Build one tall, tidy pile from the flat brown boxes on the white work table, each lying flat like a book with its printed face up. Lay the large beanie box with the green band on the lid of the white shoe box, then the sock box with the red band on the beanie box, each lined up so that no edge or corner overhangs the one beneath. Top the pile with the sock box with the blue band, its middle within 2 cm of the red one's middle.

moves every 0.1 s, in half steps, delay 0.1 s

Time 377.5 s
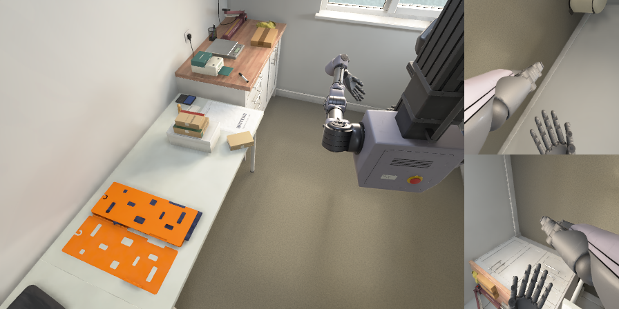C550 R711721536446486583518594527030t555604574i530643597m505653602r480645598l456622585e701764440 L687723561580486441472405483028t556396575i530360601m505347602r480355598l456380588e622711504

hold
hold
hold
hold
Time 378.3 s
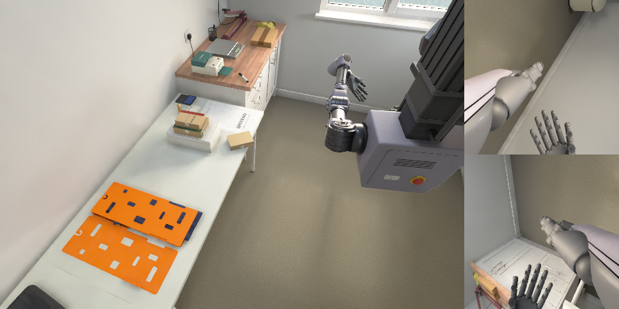C550 R713722535447486583518594527030t555604574i530643597m505653602r480645598l456622585e704764439 L689723560580487441472405484028t556396575i530360601m505347602r480355598l456380588e625711503

R500530500e501532502 L500530500e500532500
R500540500e500540500 L500540500e500540500
R500548500e499544496 L500548500e500544500
R500554500e499546490 L500554500e500544500
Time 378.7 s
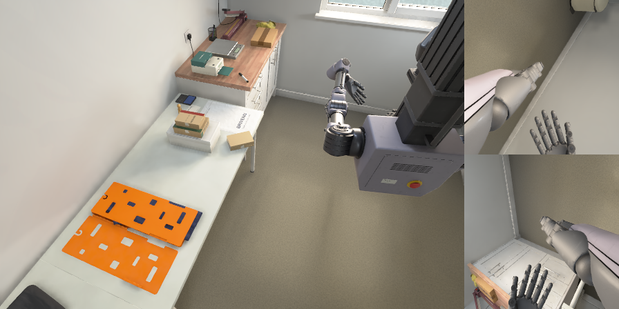C550 R713729535447486583518594527030t555604574i530643597m505653602r480645598l456622585e704770439 L690731561580487441472405483028t556396575i530360601m505347602r480355598l456380588e625717503

R500548500e500544494 L500548500e500542500
R500542500e500542500 L500540500e500542500
R500540500e498542501 L500540500e500542500
R500542500e500542500 L500542500e500542500
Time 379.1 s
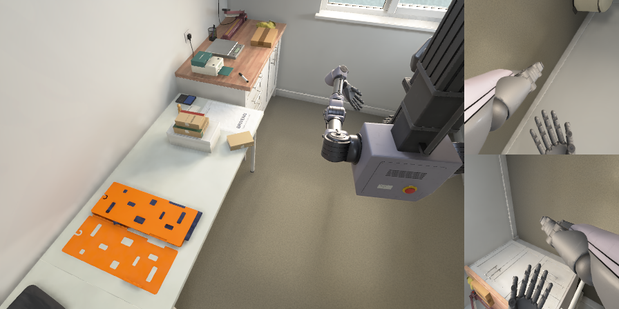C550 R713740535447486583518594527030t555604574i530643597m505653602r480645598l456622585e704780438 L690741561580487441472405484028t556396575i530360601m505347602r480355598l456380588e625727503

R500542500e500542500 L500542500e500542500
R500540500e501540502 L500538500e500540500
R500538500e500540500 L500540500e500540500
R500542500e500542500 L500542500e500540500
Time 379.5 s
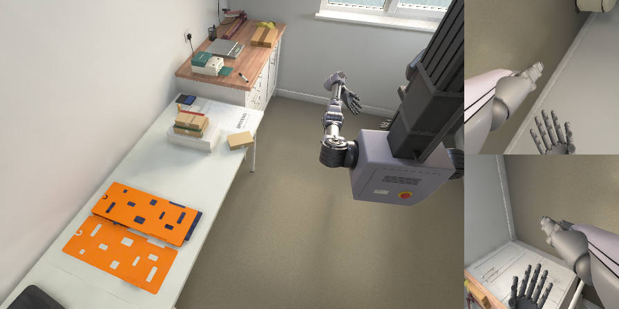C550 R713749535447486583518594527030t555604574i530643597m505653602r480645598l456622585e704789438 L690750560580486441472405484028t556396575i530360601m505347602r480355598l456380588e625736503

R500542500e500542500 L500542500e500542500
R500540500e500540500 L500540500e500542500
R500538500e498540501 L500538500e500540500
R500538500e498540501 L500538500e500540500
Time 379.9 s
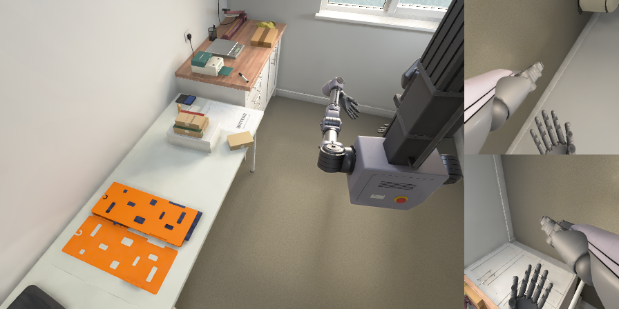C550 R713758535447486583518594527030t555604574i530643597m505653602r480645598l456622585e704798438 L690759560580486441472405484028t556396575i530360601m505347602r480355598l456380588e625745503

R500540500e500542500 L500540500e500542500
R500540500e500540500 L500540500e500540500
R500538500e501540502 L500538500e500540500
R500532500e501538507 L500530500e500538500
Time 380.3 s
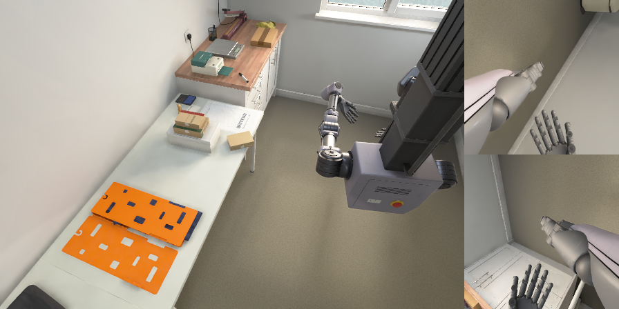C550 R713767535447486583518594527030t555604574i530643597m505653602r480645598l456622585e704807438 L690768560580486441472405484028t556396575i530360601m505347602r480355598l456380588e625754503

R500520500e501528510 L500520500e500530500
R500508500e500514506
hold
hold
